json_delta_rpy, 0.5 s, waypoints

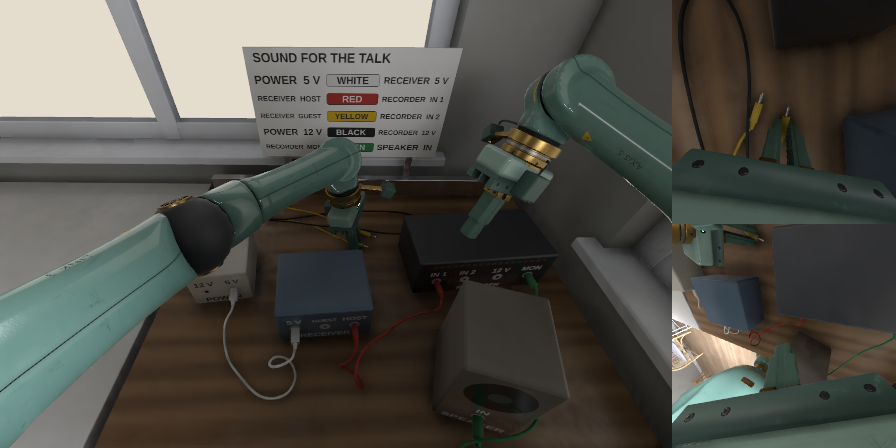R 546 -114 967, -33 32 -89, 45 -77 -45, 0. L 636 77 794, -1 -21 -98, -100 9 -1, 9. Base. Head 13 45. Camera 173 18 1311, 69 15 -70, 22 -98 0

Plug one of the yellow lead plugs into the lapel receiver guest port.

{"left": {"position": {"x": -1.8, "y": -3.8, "z": 23.3}, "rotation": {"roll": 0.5, "pitch": 0.1, "yaw": 2.5}, "grip": 0.00}, "base": {"forward": 0.1, "left": -0.1, "turn_left": 0.0}}
